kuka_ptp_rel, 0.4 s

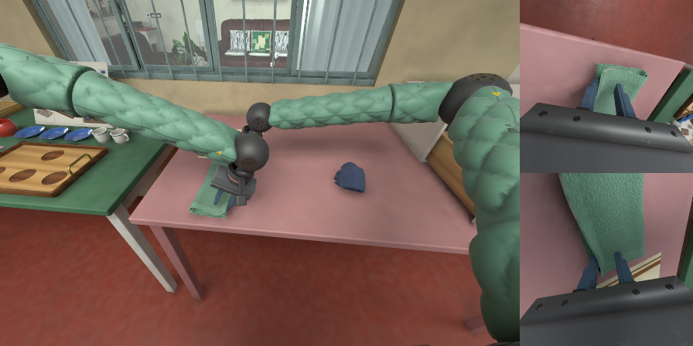R joints 97 39 -104 111 93 -54 86, 733 -14 32, 11 41 -90, 23 87 43, 30. L joints 108 22 -114 126 -88 92 -93, 554 36 32, 11 41 -91, 22 88 42, 30. Torso joints 506. Base. Camera 147 -14 493, 75 -11 -66, -15 -99 0

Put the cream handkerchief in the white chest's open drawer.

R: PTP_REL {A1 -0.07, A2 -0.24, A3 0.04, A4 -0.14, A5 -0.07, A6 0.01, A7 0.13}
L: PTP_REL {A1 0.02, A2 0.27, A3 -0.08, A4 0.23, A5 -0.11, A6 -0.01, A7 -0.02}
